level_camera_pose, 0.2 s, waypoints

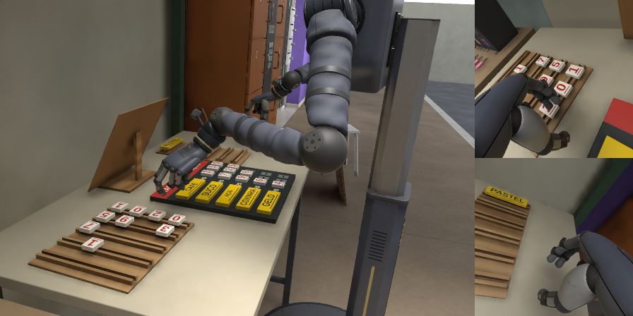R 93 365 1591, -20 97 -14, -85 -10 52, 43, tips 15 18 125, 24 75 126, 6 76 125, -10 40 66, -22 39 59. L -148 413 959, -17 97 17, 80 4 60, 43, tips 15 -18 125, 24 -75 125, 7 -76 126, -10 -41 66, -21 -39 60. Base. Camera 1344, 2 32 95, 100 -6 0
R523591648480597486415490552043t500500500i500500500m500500500r500500500l500500500 L463603490483597517580504560043t500500500i500500500m500500500r500500500l500500500 B500500500

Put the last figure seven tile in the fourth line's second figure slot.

Ri500499500 L452603482481597514570503571043
